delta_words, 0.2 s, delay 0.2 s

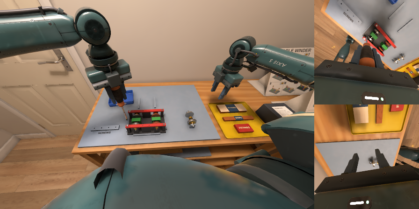R 297 339 395, 0 100 0, 23 0 -97, 50. L -138 259 275, 0 100 -1, 83 0 56, 29. Base. Head -18 47. Camera 498, 0 73 68, 100 0 0

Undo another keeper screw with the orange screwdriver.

R right 0 L left 1 away 16 cw 53 close 29 B500500500 E501500
